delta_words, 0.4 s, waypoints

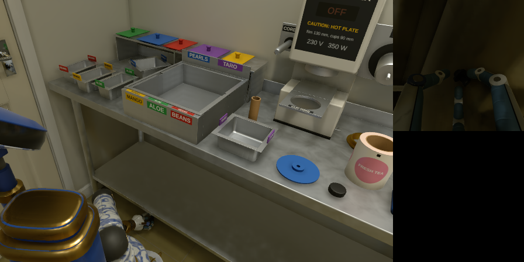R -226 1397 1093, 54 48 69, -30 88 -38, 37, tips 0 -26 146, 23 14 147, -23 13 147. Base. Camera 1425, 3 56 83, 100 -5 0

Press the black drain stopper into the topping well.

R right 3 down 4 away 4 tipaway 0 open 1t500500500i500500500m499500500 B500500500
